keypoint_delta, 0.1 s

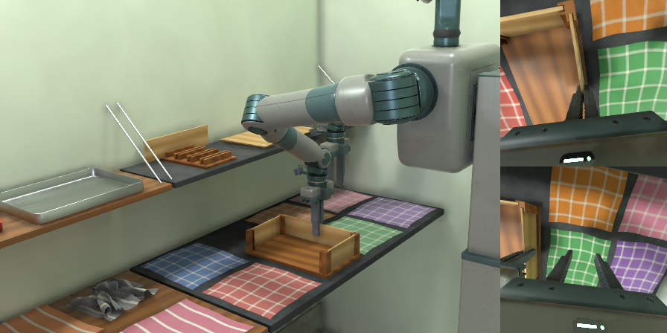R 280 659 2047, 0 100 0, 64 0 77, 55. L 197 760 1871, 0 100 0, 65 0 76, 5. Base. Camera 816, -1 27 96, 100 4 0

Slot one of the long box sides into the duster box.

R500500500 L500506500497500496504500504 B500500500
